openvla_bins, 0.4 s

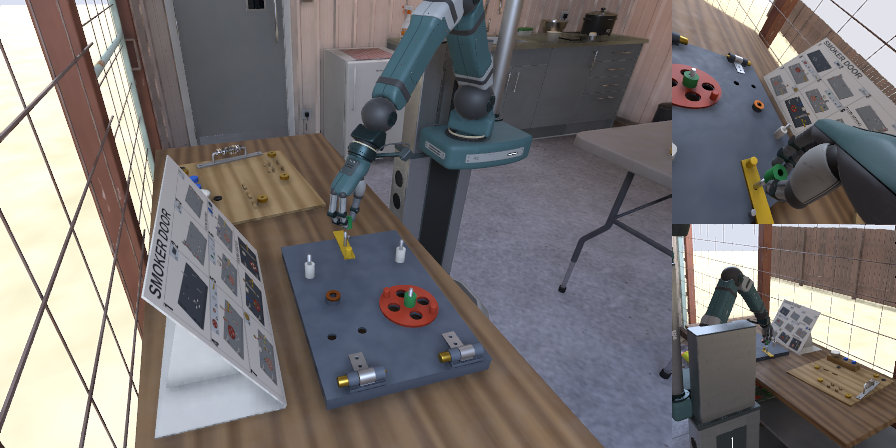R 25 -11 915, -2 85 53, -67 38 -63, 15, tips 15 31 124, 24 61 126, 7 60 125. Base. Camera 581, 1 -85 -53

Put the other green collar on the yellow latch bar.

127 139 134 128 128 128 1 128 128 128 128 128 128 128 128 128 128 128 128
